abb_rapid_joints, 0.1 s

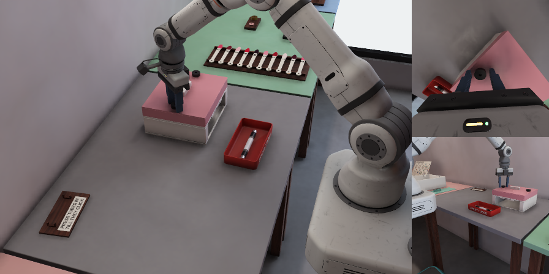R joints 20 45 87 0 49 111, 632 -205 121, -1 0 -100, 76 -65 -1, 42. Torso joints 535. Base. Camera 119 924 992, 27 -73 -63, -94 -33 -2
MoveAbsJ [19.7,44.7,87.2,-0.1,48.5,111.0], vmax, fine, tool0;
g_MoveTo 41.6;
Set_torso [534.9];
Set_base [0.0,0.0,0.0];

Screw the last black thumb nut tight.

MoveAbsJ [19.7,44.6,87.1,-0.1,48.7,111.1], vmax, fine, tool0;
Set_base [0.1,0.0,0.0];
